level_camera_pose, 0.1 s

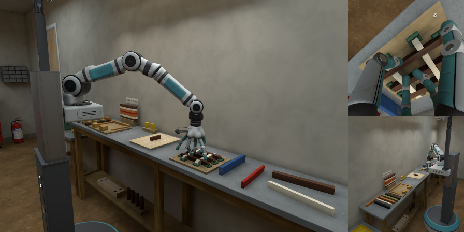R 117 419 1111, -2 100 -1, 70 2 71, 30, tips 0 -24 146, 97 -31 141, 13 18 146, -13 18 145, -97 -31 141. Base. Camera 484, 0 19 98, 100 -1 0
R529605528498600499570502571030t500500500i500500500m500500500r500500500l500500500 B500500500

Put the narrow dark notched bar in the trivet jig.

R527595528499600499570501571052t500489501i513495491m507510501r492510501l488496491
